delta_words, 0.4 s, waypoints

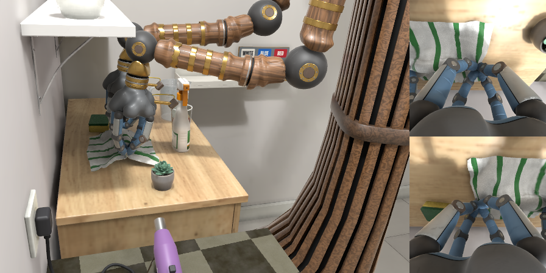R -248 448 1102, -14 99 -5, -44 -11 -89, 0, tips 0 -5 178, 12 0 173, 2 13 177, -10 3 179. L -191 447 930, -15 99 -4, 88 11 -46, 0, tips 0 9 179, 15 1 176, 0 -9 176, -12 -3 179. Base. Camera 1319, 2 39 92, 100 -6 0

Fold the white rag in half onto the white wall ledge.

R away 1t500527479i473500480m498463470r541497465 L down 1 away 1t500471478i465499473m500536471r541503466 B500500500
